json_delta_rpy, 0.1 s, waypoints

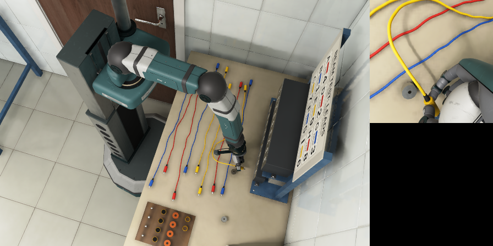R 596 -24 866, 49 -54 -69, -13 73 -67, 2, tips 17 34 106, 20 57 108, 7 45 62. Base. Camera 575 -499 2420, -18 33 -93, 88 47 -1

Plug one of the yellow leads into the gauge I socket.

{"arm": {"position": {"x": 28.9, "y": 10.7, "z": -13.3}, "rotation": {"roll": -0.1, "pitch": 0.4, "yaw": 1.3}, "grip": 0.00, "thumb": {"thumb_x": 2.6, "thumb_y": 15.7, "thumb_z": -8.7}, "index": {"index_x": 2.5, "index_y": -16.0, "index_z": -11.1}, "middle": {"middle_x": 0.0, "middle_y": -0.2, "middle_z": 0.6}}}
